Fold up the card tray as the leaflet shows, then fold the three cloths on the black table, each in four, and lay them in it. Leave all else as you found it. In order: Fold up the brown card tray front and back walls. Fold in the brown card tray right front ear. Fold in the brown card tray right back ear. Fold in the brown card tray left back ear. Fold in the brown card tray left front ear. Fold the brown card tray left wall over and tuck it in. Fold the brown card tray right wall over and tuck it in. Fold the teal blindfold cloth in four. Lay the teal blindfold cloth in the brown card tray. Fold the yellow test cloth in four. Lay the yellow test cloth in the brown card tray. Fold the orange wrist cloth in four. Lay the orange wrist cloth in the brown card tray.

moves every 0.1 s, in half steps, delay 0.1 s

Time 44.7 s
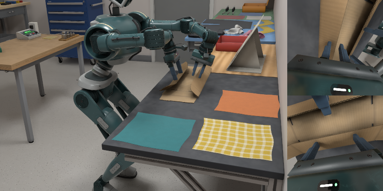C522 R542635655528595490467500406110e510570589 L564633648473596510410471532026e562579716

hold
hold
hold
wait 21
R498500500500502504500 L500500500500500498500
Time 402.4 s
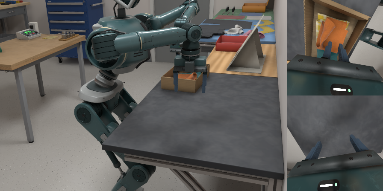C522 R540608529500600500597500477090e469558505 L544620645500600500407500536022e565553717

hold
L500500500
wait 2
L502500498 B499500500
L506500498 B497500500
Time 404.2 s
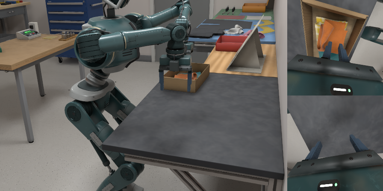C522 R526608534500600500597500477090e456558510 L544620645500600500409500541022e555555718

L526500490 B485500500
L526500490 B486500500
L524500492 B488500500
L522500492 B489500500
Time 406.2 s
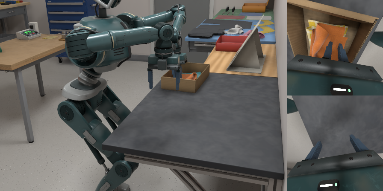C522 R516608538500600500597500477090e445558514 L540636644512599494410514541019e548562718

L500520500e502502494
L502512500
L500506500
L500502500500500500497
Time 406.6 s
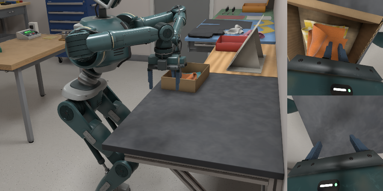C522 R516608538500600500597500477090e445558514 L540640644513599494410514541019e548563717

L500502500500500500496
L500502500500500500509
hold
hold
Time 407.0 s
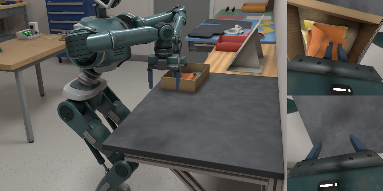C522 R516608538500600500597500477090e445558514 L540640644513599494410514541018e548563717

hold
L500506500
L502508500500500500510
L504508500
L506508498500500500512
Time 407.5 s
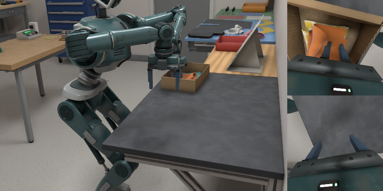C522 R516608538500600500597500477090e445558514 L541640643513599494410514541027e548563717

L510506498
L510506498500500502512
L510506496
L510506498502498500512
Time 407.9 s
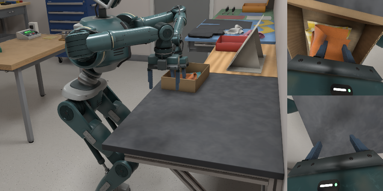C522 R516608538500600500597500477090e445558514 L543639642513599494410514541048e548563717

L512506496
L510506496500500500512
L512506496
L510506496500500500511
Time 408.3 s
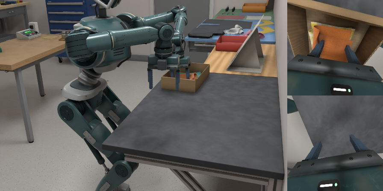C522 R516608538500600500597500477090e445558514 L545639641513599494410514541068e549563716

L512506496500500500500
L510506496500500502509
L512506496
L510508498
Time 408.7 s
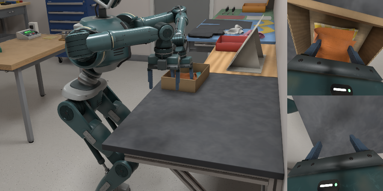C522 R516608538500600500597500477090e445558514 L547639640511599495410512541086e549563715

L508506498500500500500
hold
hold
hold
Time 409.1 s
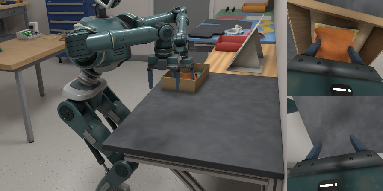C522 R516608538500600500597500477090e445558514 L547639640510599495410511541086e549564715

L506508500502500502506
L508510498504500508508
L508510498506500512500
L504510500506500512500
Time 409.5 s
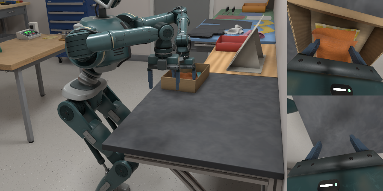C522 R516608538500600500597500477090e445558514 L548640640505600498409506542094e549564714

L504508500504500508500
L502504500
L502484500
L502462502500500500495
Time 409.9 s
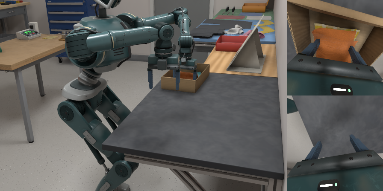C522 R516608538500600500597500477090e445558514 L549640640500600500409500542094e550565712

L506448514e490474522
L508444530500500500493e484470536
L510454544
L512468548
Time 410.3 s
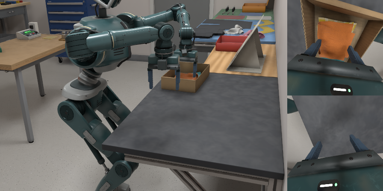C522 R516608538500600500597500477090e445557514 L550629644500600500409500541086e548560716

L510482534
hold
L500500500500500500500
hold
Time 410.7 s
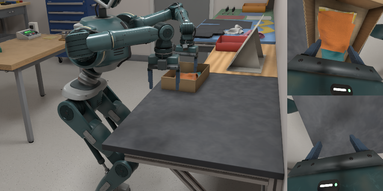C522 R516608538500600500597500477090e445558514 L551626650500600500409500542086e545560724

L502504502500500500492
L506512512
L510524524
L508536522
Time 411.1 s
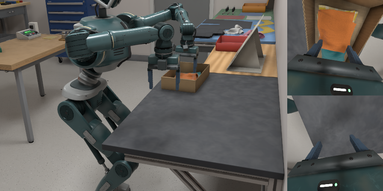C522 R516608538500600500597500477090e445558514 L552628651500600500409500542078e545560724

L504542514
L504540508
L502536506
L502528504e502508498
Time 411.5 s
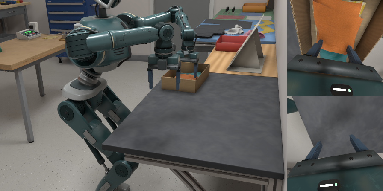C522 R516608538500600500597500477090e445558514 L553636654500600500409500542078e545564727

L500522504e500500500
L500514502e500500500
L500510500
hold
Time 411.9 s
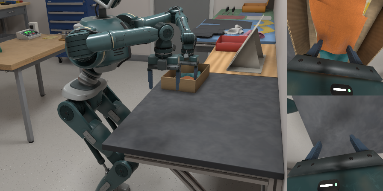C522 R516608538500600500597500477090e445558514 L554639655500600500409500542078e545565727

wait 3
L498492502
L500474502502500500503
L502448500500500500500
L502426500500500500507
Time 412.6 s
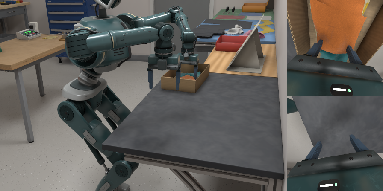C522 R516608538500600500597500477090e445558514 L554637655500600500409500542078e545565727

L502412508
L500410516500500500505
L494420530500496500500e474470532
L488432542500494500505
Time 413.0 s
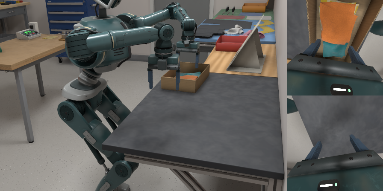C522 R516608538500600500597500477090e445558514 L554620656500600500409500541090e542559730

L484438548500492500500
L484440548500492502505
L484442550502494502500
L485442554502496500505
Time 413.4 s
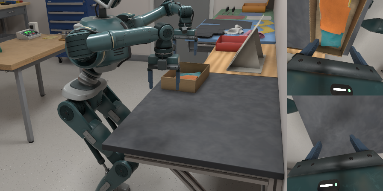C522 R516608538500600500597500477090e445558514 L551606666500600499407500537100e535556739

L485442556500496500500
L487446554500496500500
L490466532
L496490510502498500500
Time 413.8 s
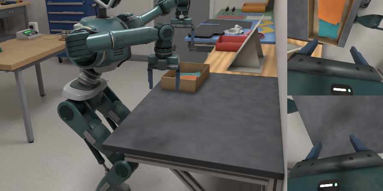C522 R516608538500600500597500477090e445558514 L548594677500600499406500534105e528557748

L500500500
hold
hold
hold
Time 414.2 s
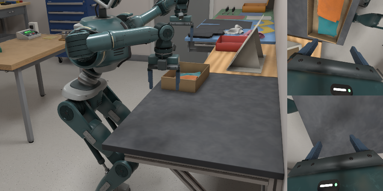C522 R516608538500600500597500477090e445558514 L547592679500600500406500533105e527557749

hold
hold
hold
hold
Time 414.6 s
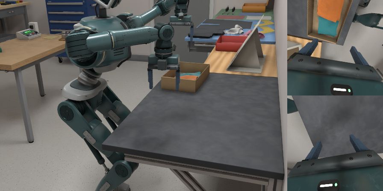C522 R516608538500600500597500477090e445558514 L547592679500600500406500533105e527557749

hold
hold
hold
hold
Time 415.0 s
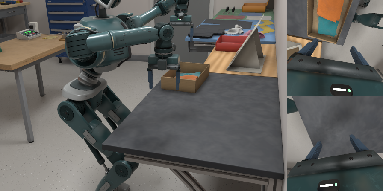C522 R516608538500600500597500477090e445558514 L547592679500600500406500533105e527557749

done
